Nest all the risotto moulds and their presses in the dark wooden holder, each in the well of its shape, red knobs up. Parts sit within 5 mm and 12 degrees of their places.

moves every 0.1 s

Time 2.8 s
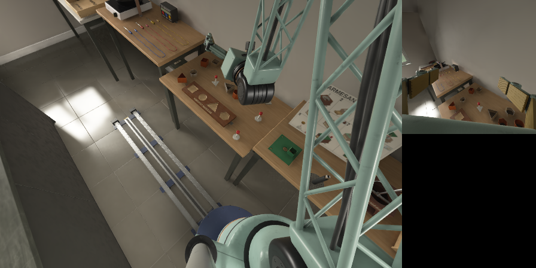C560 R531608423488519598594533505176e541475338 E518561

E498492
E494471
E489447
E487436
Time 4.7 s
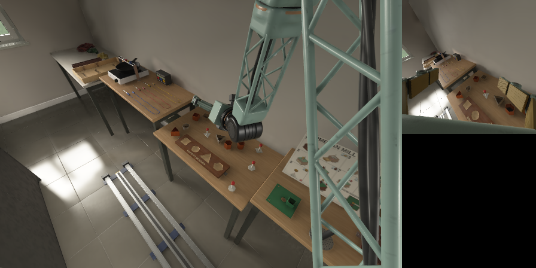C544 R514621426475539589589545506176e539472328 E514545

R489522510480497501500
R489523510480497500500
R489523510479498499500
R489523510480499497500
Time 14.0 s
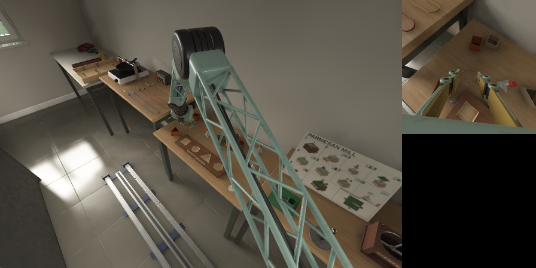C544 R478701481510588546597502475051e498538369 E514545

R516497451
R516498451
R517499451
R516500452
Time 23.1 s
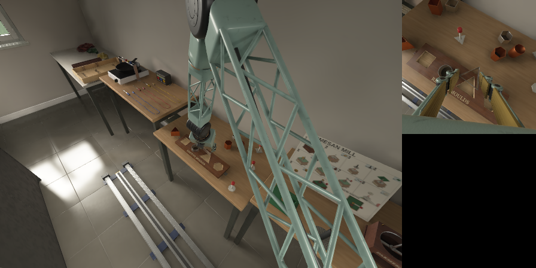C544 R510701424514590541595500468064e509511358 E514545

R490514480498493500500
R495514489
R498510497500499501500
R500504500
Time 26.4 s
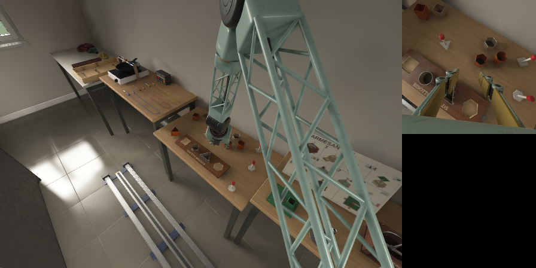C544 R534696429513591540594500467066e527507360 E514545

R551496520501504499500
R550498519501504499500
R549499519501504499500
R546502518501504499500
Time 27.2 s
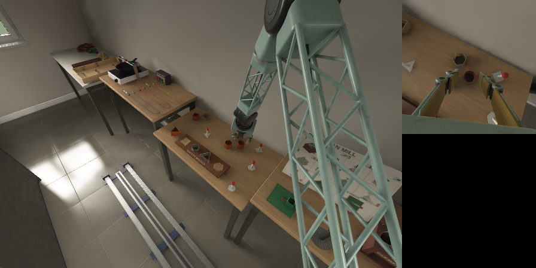C544 R569699443517590539591501459066e554512366 E514545

R504505502
hold
R499501500
hold
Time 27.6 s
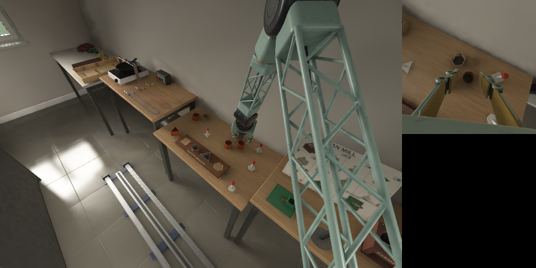C544 R569700443518590539591500458066e554513367 E514545

hold
R499505500
R499510500
R500514500
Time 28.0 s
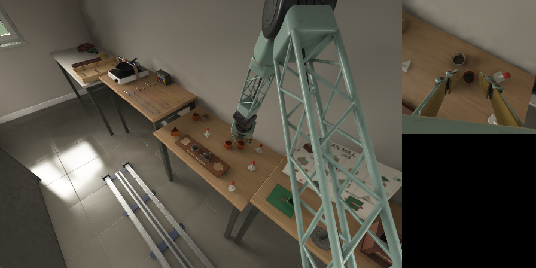C544 R569703443518590539591500458066e554515368 E514545

R501513500
R500510500
R500505500
hold
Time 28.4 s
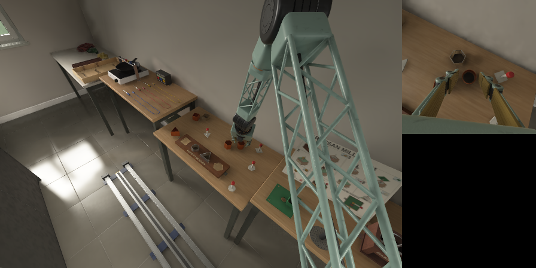C544 R569706443518590540591500458066e554519371 E514545

hold
R500500500
R500500500500500499471
hold
R500500500500500500500
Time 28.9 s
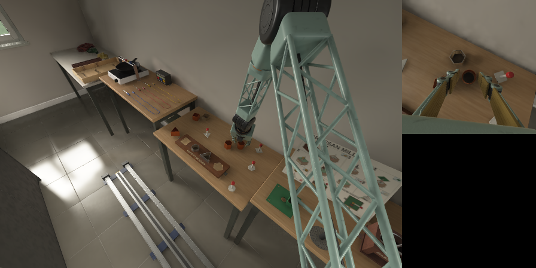C544 R569706443519590540591499458056e554519371 E514545

hold
hold
hold
hold
hold
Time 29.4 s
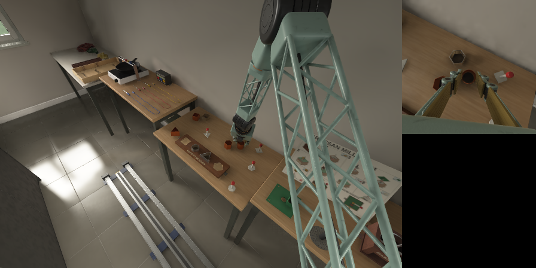C544 R569706443519590540591500458045e554519371 E514545

R499494500
R498485500
R493473499
R485467498
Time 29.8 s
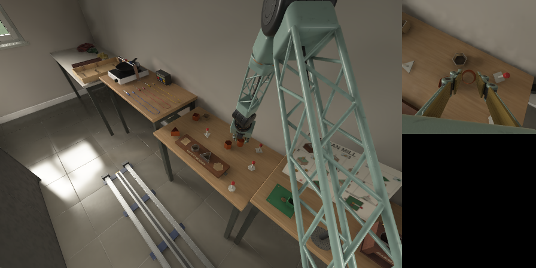C544 R567698443518590540591500459045e553514367 E514545

R472467497
R461472496
R455480495
R452486495
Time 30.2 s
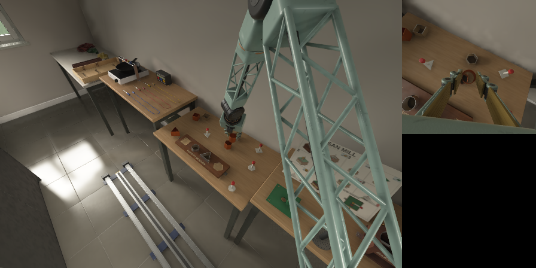C544 R550686441519590540591499458045e541504360 E514545

R450491495
R450493495
R450495496
R449498496
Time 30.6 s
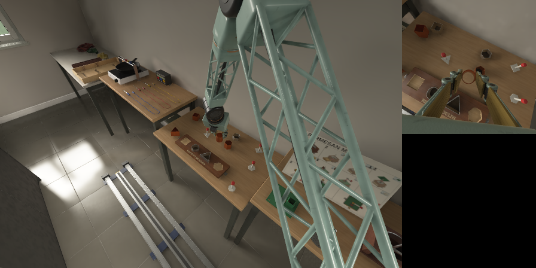C544 R528684439519590539591499458045e526502356 E514545

R449500496
R449501496
R450503495
R451507496
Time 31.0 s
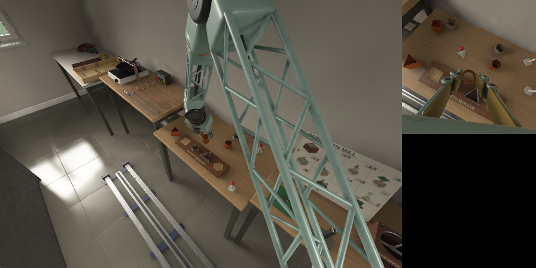C544 R505685437519590539591499458045e510504353 E514545

R455513497
R462519497
R476521498
R488520499
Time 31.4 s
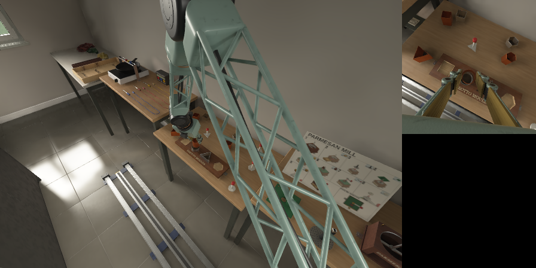C544 R492693436520590539591498458045e498511353 E514545

R496513501
R499507500
hold
hold
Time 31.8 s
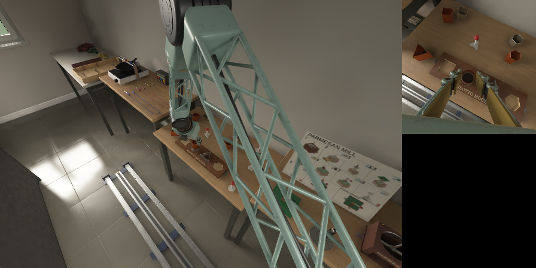C544 R491696436518590540591500458045e497514355 E514545

R500500500
hold
hold
R500501500
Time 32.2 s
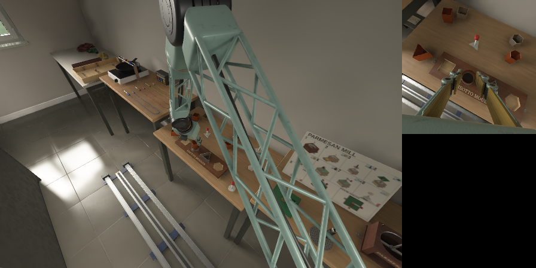C544 R491696436518590539591500458045e497514355 E514545

R500502500
R500504500
R500504500
R500505500
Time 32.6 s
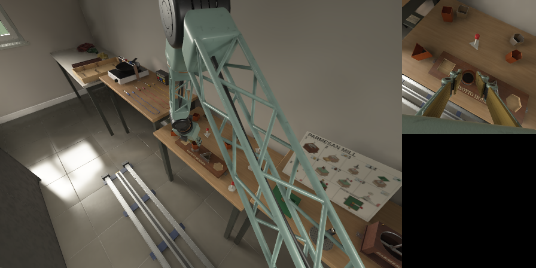C544 R491698436519590539591500458045e497515356 E514545

R500505500
R500505500
R500505500
R500505500
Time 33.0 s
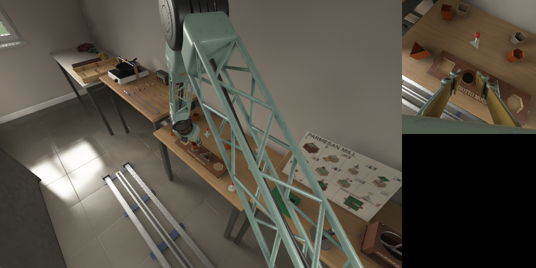C544 R491700436519590539591500458045e496517357 E514545

R500506500
R500505500
R500505500
R500505500
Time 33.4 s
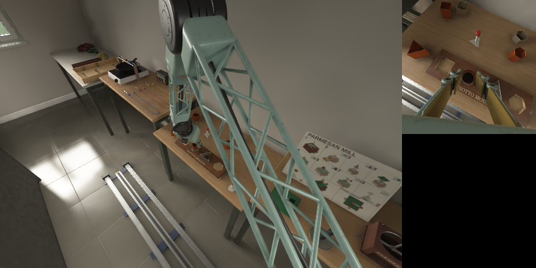C544 R491703436519590539591500458045e496519358 E514545

R500505500
R500505500
R500504500
R500503500
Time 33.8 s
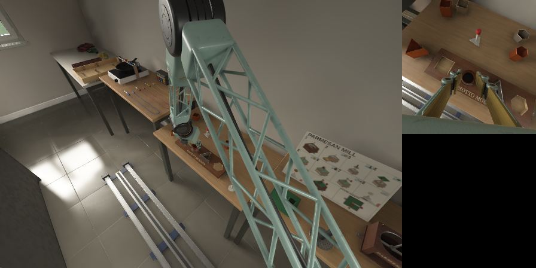C544 R491705436519590539591500458045e495521359 E514545

hold
hold
R501501500500500500515
hold
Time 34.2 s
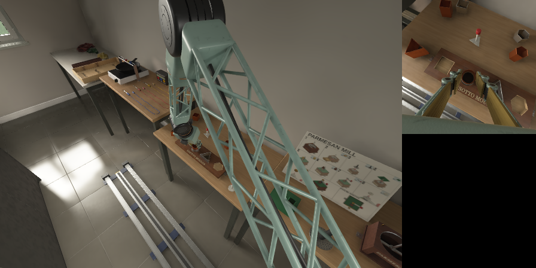C544 R491705436519590540591499458045e495521359 E514545

R500501500
hold
hold
hold
R500496500
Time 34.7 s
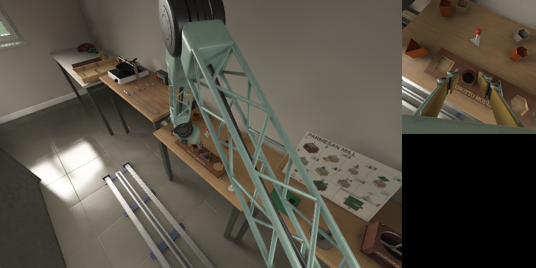C544 R491705436519590540591499458060e495521359 E514545

R500489500
R501482505
R504479516500501500500
R507481530500502500512
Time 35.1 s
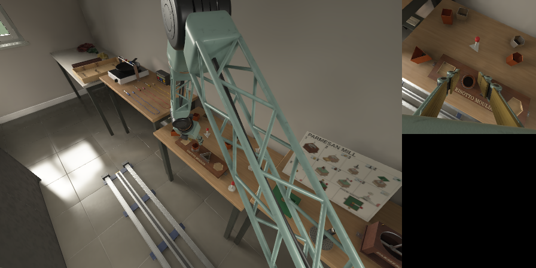C544 R492697441519590540591500457060e497517357 E514545

R510488542500502500500
R511493550500502500500
R511495553501503500500
R512495553502503500500
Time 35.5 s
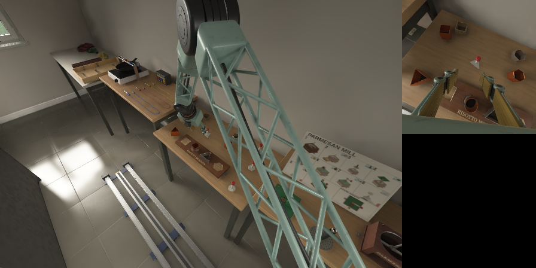C544 R497694462521590537589499453072e504522363 E514545

R512497554503502499500
R512497555503502499500
R512499554503502500500
R513500554504502500500
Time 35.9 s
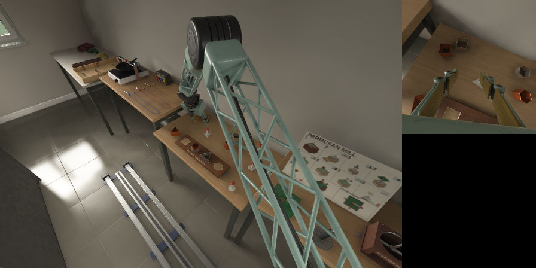C544 R502693485522590536587499450072e508534371 E514545

R513501555504502499500
R512503555504502499500
R513506555504502499500
R513510552504502499500
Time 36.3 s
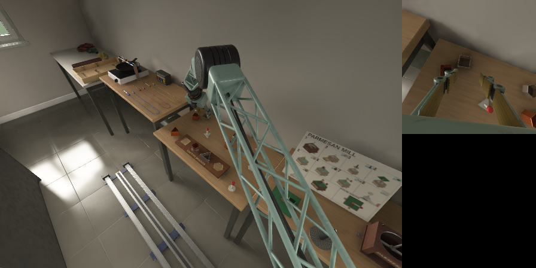C544 R507695508524590536585498447072e512553380 E514545

R512514549505502499500
R511518540
R508521528
R504518516504500499500
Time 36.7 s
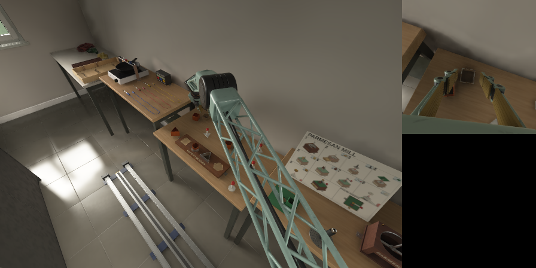C544 R510702522525590536584499445072e515578386 E514545

R502512507
R501506502
R500501501
hold
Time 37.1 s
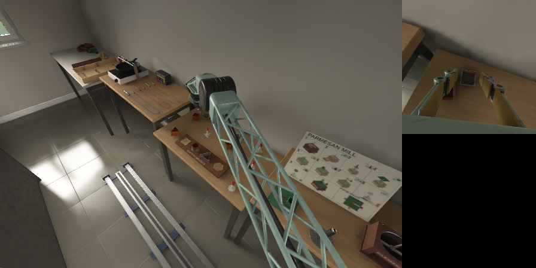C544 R511705524526589538584499445072e515581387 E514545

hold
hold
R500505500
R500511500
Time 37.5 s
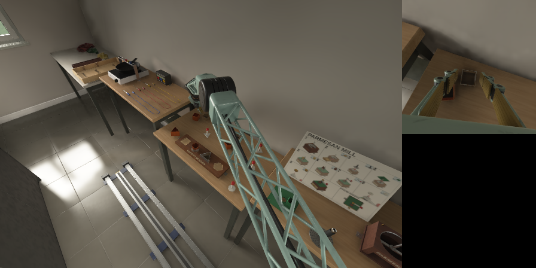C544 R511706524526589539584499445072e515582387 E514545

R500516500
R500515500
R500511500
R500506500
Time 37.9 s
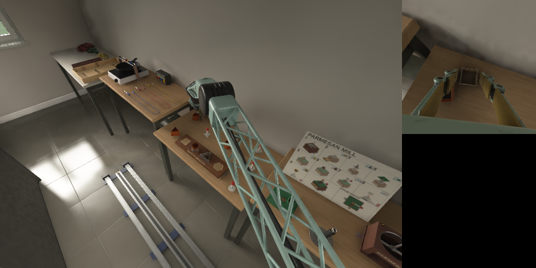C544 R511712524526589539584499445072e515587387 E514545

hold
hold
hold
R500500500500501500472
hold
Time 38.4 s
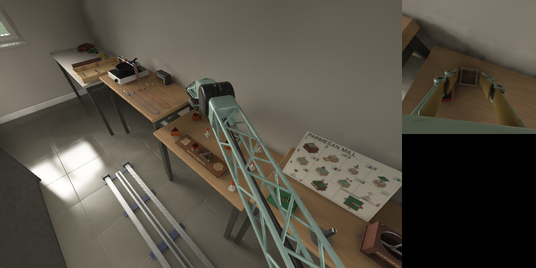C544 R511712524526588539583500444072e515587387 E514545

hold
hold
hold
hold
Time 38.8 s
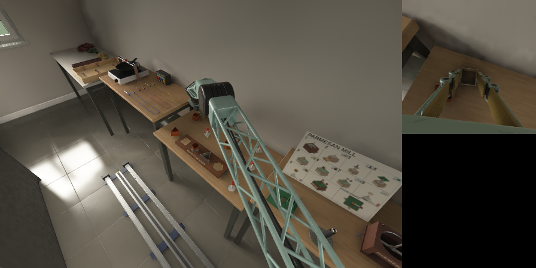C544 R511712524526588539583500444051e515587387 E514545

hold
hold
R500494499
R498487496
R491482484500501500500
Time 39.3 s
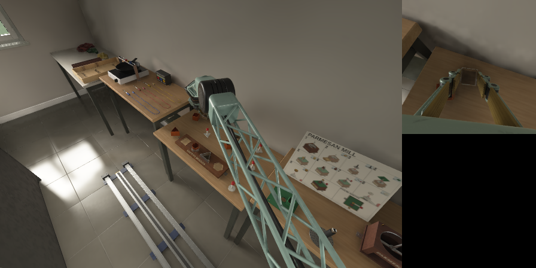C544 R510708522526588539583500445051e514583387 E514545

R484484471500502500500
R479486462499503500500
R477489457498504500500
R476493455497505500500
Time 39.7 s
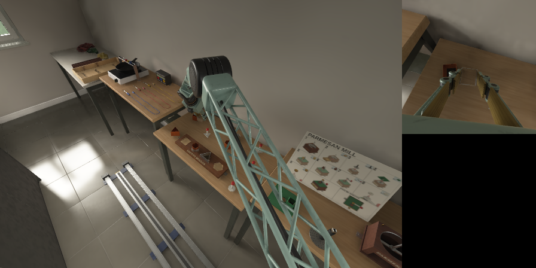C544 R500703505527588540581502442051e508562381 E514545

R476494454497505499500
R476496454497505499500
R476496454497505499500
R477497455497505500500
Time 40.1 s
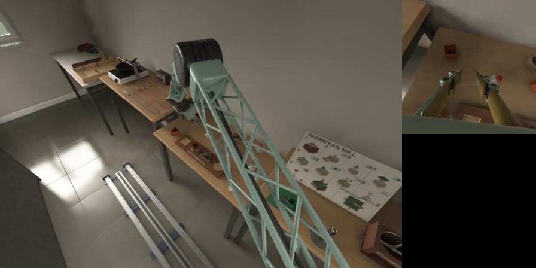C544 R489701485529588538578501437051e498548373 E514545

R476499455497505500500
R476500455498505499500
R476501455498505499500
R477503458498504500500
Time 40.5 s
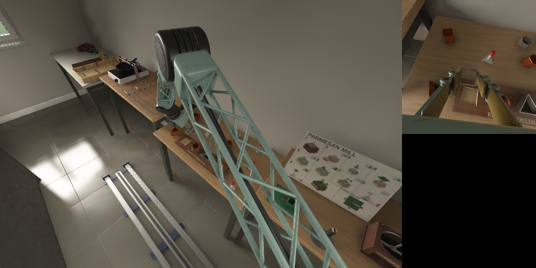C544 R479700465532588536574501432051e488539365 E514545

R479506462498504500500
R485511472
R491513482498502499500
R496512492498502500500
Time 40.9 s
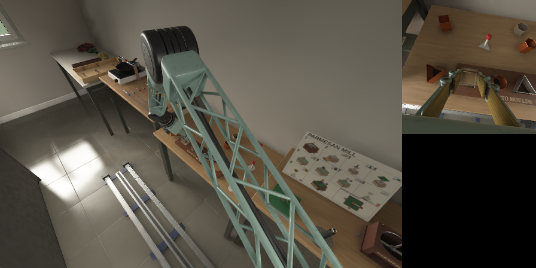C544 R473705454533588534571500430051e481538361 E514545

R498507498
R500503500
hold
hold
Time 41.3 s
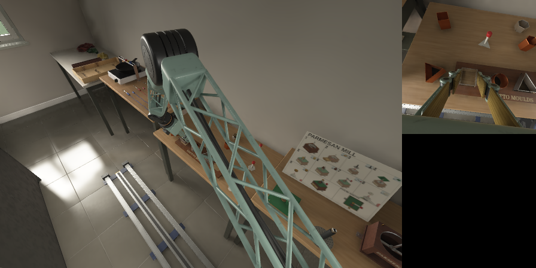C544 R472706454533588533571500429051e481540362 E514545

hold
R500502500
R500503500
R500504501
R500504500
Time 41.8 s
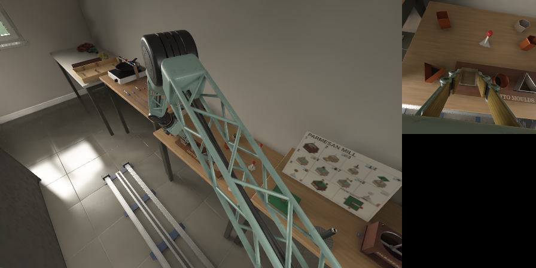C544 R472707454533588533571500429051e481541362 E514545

R500505500
R500504500
R500505500
R500505500
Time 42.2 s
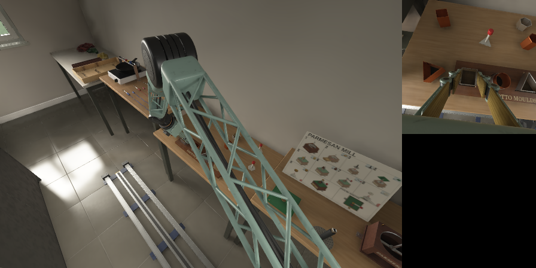C544 R472710454533588533571500429051e480542363 E514545

hold
hold
R500500500
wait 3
R500500500500500500515
hold
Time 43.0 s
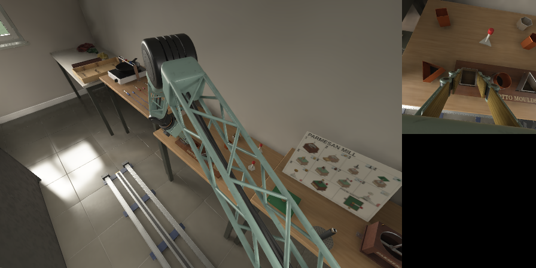C544 R472710454533588533571500429051e480543363 E514545

hold
hold
hold
hold
R500497500
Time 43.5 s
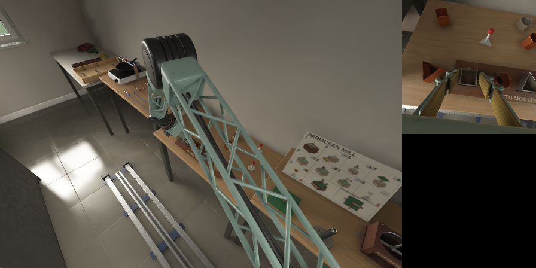C544 R472710454533588533571500429066e480543363 E514545

R500491500
R501484504500499500500
R503478512500498500500
R507477523500496500500
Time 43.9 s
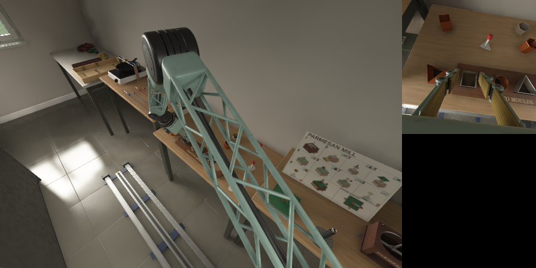C544 R473705456533588534572500430066e482538362 E514545

R510482537500494500500
R512488548500492500500
R514493553500491500500
R514494553501491501500
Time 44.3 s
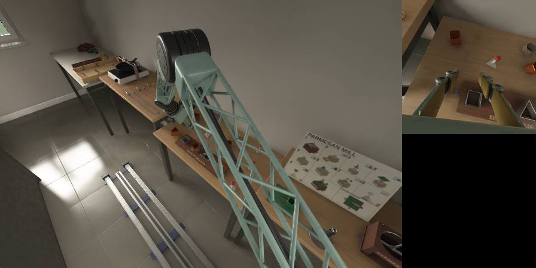C544 R478697475529589535579498439066e490542367 E514545

R514496553502490501500
R514497554502490500500
R514499554503490500500
R514500553503491501500
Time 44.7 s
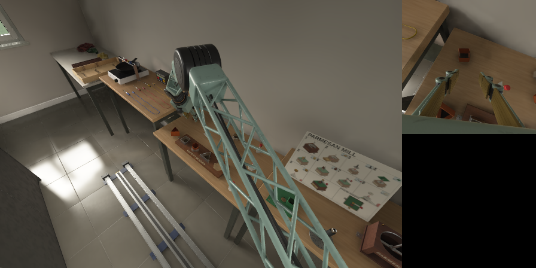C544 R484696498524589538587498450066e499553375 E514545

R513502551503491501500
R512506546503491501500
R509510536504493500500
R507510525504496500500
